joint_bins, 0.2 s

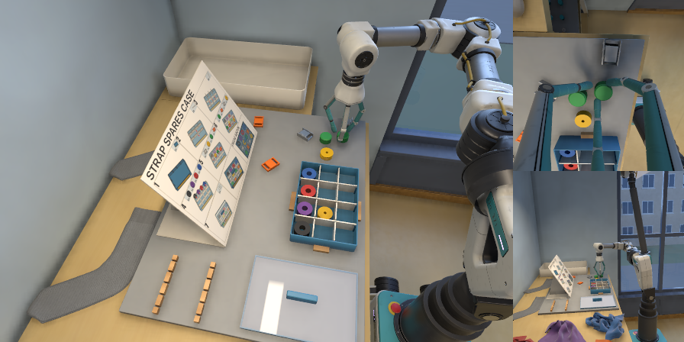R joints 97 101 -79 121 -86 96 50, 360 -435 39, 0 0 -100, -87 50 0, 34, tips 0 -20 198, 23 10 199, -23 11 199. Torso joints 202. Base. Camera 464 353 816, 14 -60 -79, -98 -18 -3

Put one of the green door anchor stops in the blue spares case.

130 127 133 127 131 134 128 29 128 128 128 128 128 128 128 128 128 128 128 128 128
